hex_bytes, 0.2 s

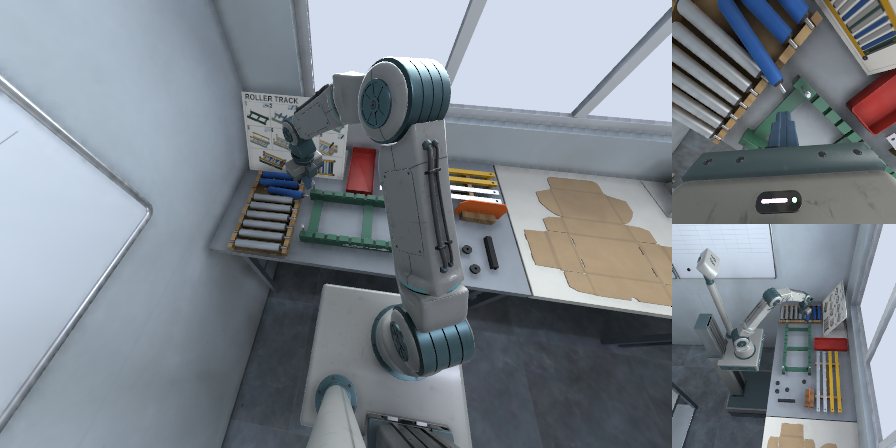R -98 596 526, 0 100 1, 77 0 64, 0. Base. Camera 731, 0 85 52, 100 0 0

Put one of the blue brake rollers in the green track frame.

83F7F68018387C27B3DD1800800800
